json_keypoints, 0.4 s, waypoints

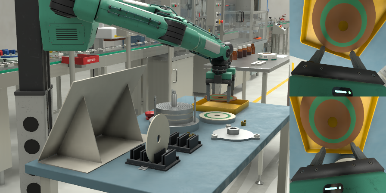R 684 87 60, 0 -1 -100, 95 -31 0, 77. L 729 225 60, 1 1 -100, -95 30 -1, 78. Base. Camera 342 -1879 477, 1 98 -20, 100 -1 0
{"right": {"points": [684.1, 87.6, 179.9, 637.3, 101.5, 60.0, 729.8, 71.6, 59.8]}, "left": {"points": [727.5, 224.5, 180.3, 682.0, 239.7, 59.9, 775.2, 210.4, 60.6]}, "base": [0.0, 0.0, 0.000]}

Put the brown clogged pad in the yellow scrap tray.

{"right": {"points": [684.6, 84.3, 146.2, 638.6, 99.5, 26.2, 730.4, 68.9, 26.2]}, "left": {"points": [729.7, 217.6, 146.9, 683.5, 233.5, 27.0, 775.9, 202.7, 26.9]}, "base": [0.2, 0.0, 0.000]}
